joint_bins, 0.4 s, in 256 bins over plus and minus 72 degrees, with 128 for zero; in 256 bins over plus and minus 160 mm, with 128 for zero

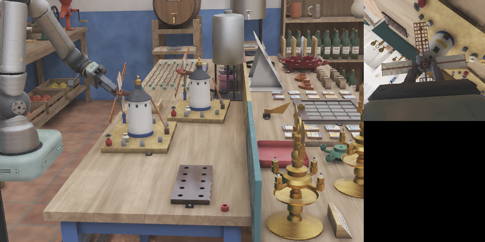R joints -45 4 21 138 -73 65 -93, 346 222 198, 80 -29 -53, -17 73 -66, 36. Torso joints 452. Base. Camera 792 -1557 647, -10 95 -31, 100 10 -3

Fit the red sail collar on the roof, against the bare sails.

129 110 127 121 143 132 103 93 128 128 128 128
